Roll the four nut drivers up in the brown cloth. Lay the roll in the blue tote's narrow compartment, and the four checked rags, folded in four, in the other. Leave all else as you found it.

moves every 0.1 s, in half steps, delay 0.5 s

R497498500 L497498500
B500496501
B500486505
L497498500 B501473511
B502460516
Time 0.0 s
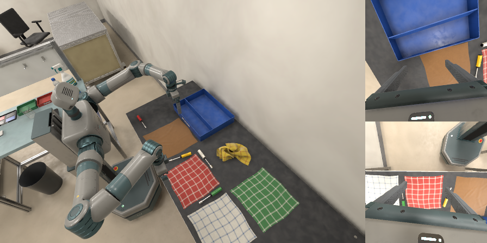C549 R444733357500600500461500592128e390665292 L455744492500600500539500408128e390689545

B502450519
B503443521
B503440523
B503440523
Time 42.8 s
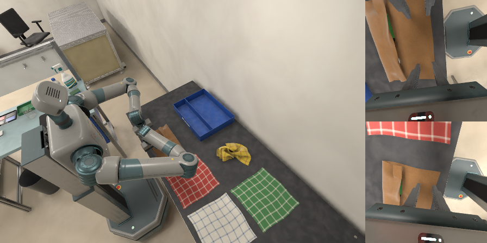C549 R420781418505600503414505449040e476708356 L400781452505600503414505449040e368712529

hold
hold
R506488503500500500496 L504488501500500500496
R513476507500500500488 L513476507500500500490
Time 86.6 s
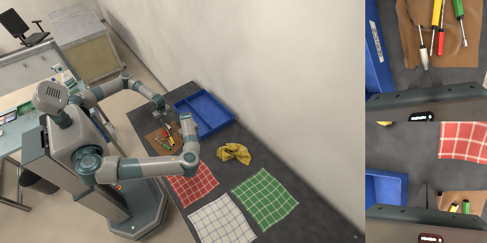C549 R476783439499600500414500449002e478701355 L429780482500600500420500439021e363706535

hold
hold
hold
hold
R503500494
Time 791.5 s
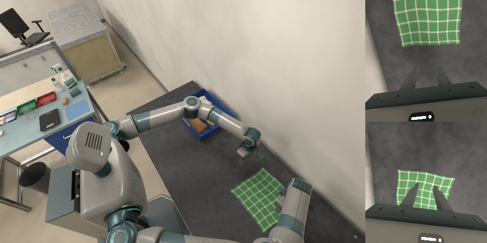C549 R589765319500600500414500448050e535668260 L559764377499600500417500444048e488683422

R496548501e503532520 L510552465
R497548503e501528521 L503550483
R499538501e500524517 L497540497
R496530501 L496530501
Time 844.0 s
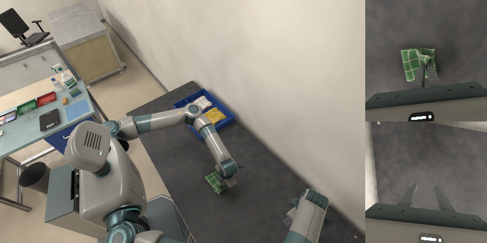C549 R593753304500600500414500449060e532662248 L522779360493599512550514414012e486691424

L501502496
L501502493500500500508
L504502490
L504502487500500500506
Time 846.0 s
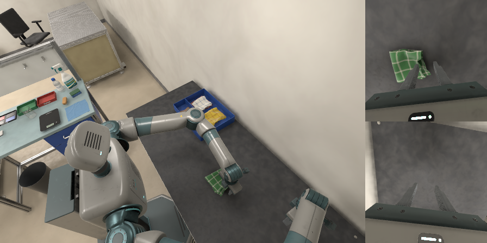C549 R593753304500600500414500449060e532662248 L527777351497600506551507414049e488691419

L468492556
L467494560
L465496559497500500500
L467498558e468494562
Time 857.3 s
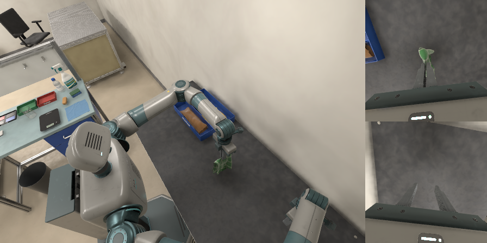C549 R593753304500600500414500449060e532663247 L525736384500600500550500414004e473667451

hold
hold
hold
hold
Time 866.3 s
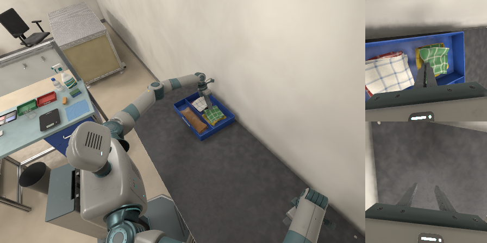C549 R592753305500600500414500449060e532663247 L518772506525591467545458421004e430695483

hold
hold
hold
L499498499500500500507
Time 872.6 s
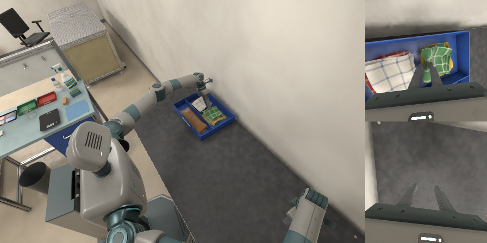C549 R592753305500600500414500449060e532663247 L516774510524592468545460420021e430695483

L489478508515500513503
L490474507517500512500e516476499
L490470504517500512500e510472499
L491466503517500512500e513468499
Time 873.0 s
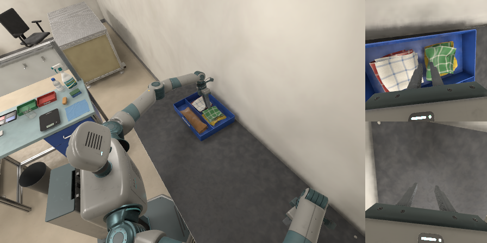C549 R592753305500600500414500449060e532663247 L514772513518596478548472417024e430692484

L490460498514500511507e511472497
L493452493514500511500
L496442487513500510504
L497440480513500510500
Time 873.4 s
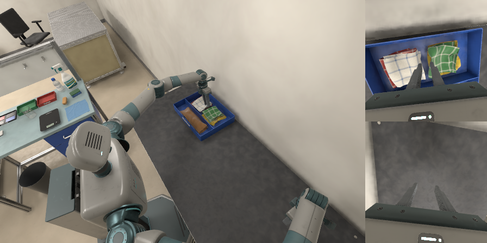C549 R592753305500600500414500449060e532663247 L513769515511599487550483415027e430688484

L499444482510500507500
L499454482506500506500
L499468487503500503500
hold
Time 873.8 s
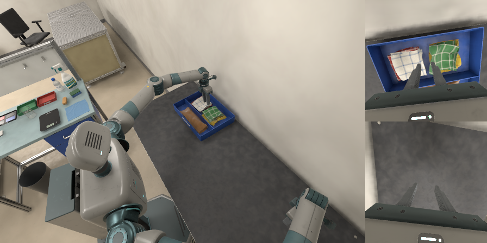C549 R592753305500600500414500449060e532662247 L512761514504600495551494414038e430682485

L499492496501500501503
hold
hold
hold
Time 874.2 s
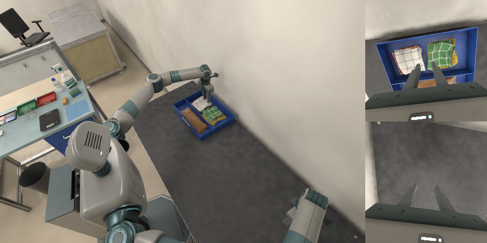C549 R592753305500600500414500449060e532663247 L512753512500600500551500414038e430678485

hold
hold
L492488494500500500503
L486474491500500500508
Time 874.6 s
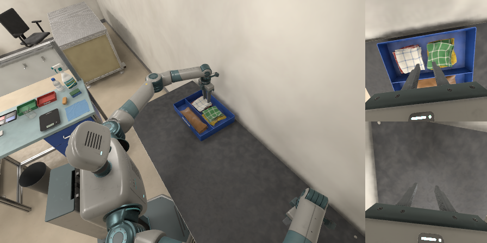C549 R592753305500600500414500449060e532663247 L512753511500600500551501414041e430678485

L476456484
L469444480500500500507
L461438477
Re501504507 L455438474499500499508e459472515
L445444467e449476519
L434448461499500501508e439476518
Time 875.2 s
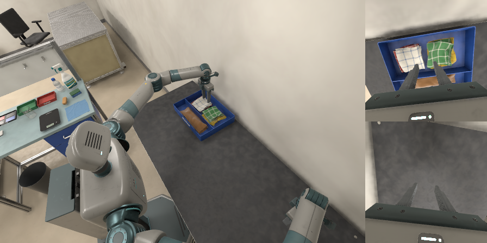C549 R593753305500600500414500449060e532663247 L510749510500600501551501414049e428677486

L421452451499500501500
L414456444499500501507
L410458437
L407462434499500501507
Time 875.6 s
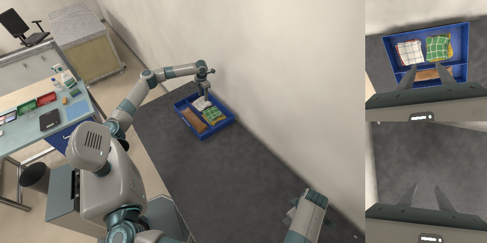C549 R592753305500600500414500449060e532662247 L503739506500600501551500414064e419672490

L406468432
L407472431499500501506
L409476430
L408482428497500500505e431494501
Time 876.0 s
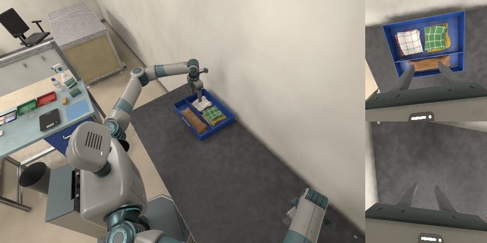C549 R592753305500600500414500449060e532663247 L490732497500600501551501414079e404669493

L406486427
L409490427497500503503
L422492437
L441496451
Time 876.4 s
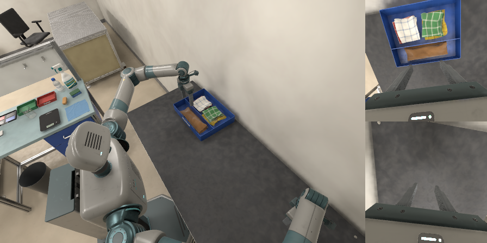C549 R592753305500600500414500449060e532663248 L474727486501600501551501414092e390669494

L466498471
hold
L494498494
hold
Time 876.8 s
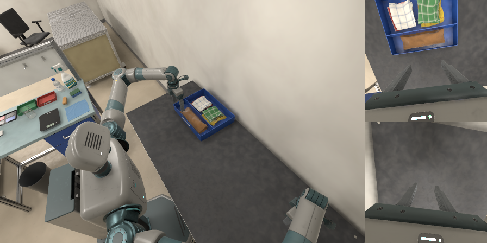C549 R592753305500600500414500449060e532663248 L459725474500600501551501414100e377669494

hold
hold
hold
hold
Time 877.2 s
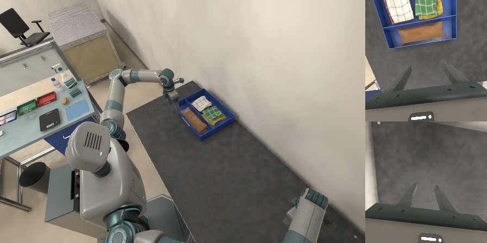C549 R592753305500600500414500449060e532663248 L455725470500600500551500414100e374669494

hold
L499498499
hold
hold
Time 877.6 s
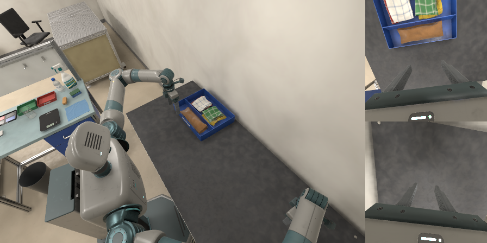C549 R592753305500600500414500449060e532663248 L455725470499600500551500414100e374669494

hold
hold
hold
hold
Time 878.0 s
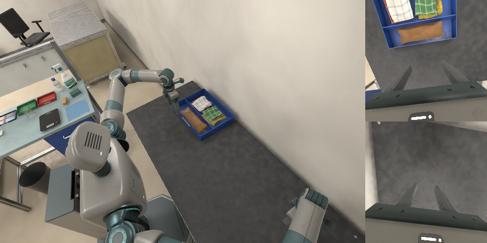C549 R592753305500600500414500449060e532663248 L455725470499600500551500414100e374669494

done
